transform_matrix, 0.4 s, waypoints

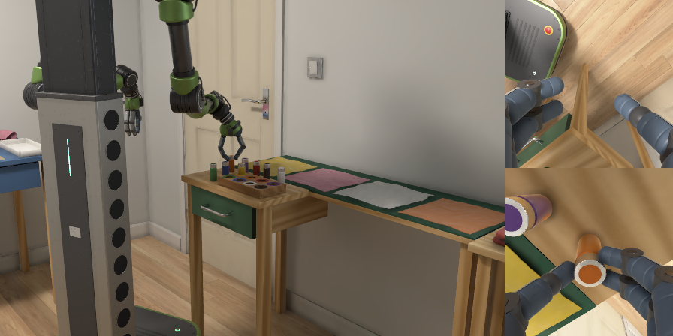R 543 -144 846, 0 0 -100, -57 82 0, 18, tips 0 -19 144, 12 17 146, -12 16 147. L 360 201 953, 0 0 -100, 94 34 0, 45, tips 0 32 146, 12 -30 147, -12 -30 147. Base. Camera -1338 -1252 1337, 86 46 -24, 47 -88 0
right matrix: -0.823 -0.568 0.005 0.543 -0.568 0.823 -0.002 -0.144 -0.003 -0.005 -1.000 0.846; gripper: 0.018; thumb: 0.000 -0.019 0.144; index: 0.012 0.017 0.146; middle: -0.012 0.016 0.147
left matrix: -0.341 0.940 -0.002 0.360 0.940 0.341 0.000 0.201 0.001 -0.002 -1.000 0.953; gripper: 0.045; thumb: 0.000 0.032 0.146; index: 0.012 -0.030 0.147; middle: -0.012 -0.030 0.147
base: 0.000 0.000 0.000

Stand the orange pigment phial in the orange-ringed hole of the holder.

right matrix: -0.823 -0.568 0.005 0.544 -0.568 0.823 -0.002 -0.143 -0.003 -0.005 -1.000 0.854; gripper: 0.004; thumb: 0.000 -0.011 0.142; index: 0.012 0.012 0.144; middle: -0.012 0.009 0.144
left gripper: 0.046; index: 0.012 -0.031 0.147; middle: -0.012 -0.031 0.147
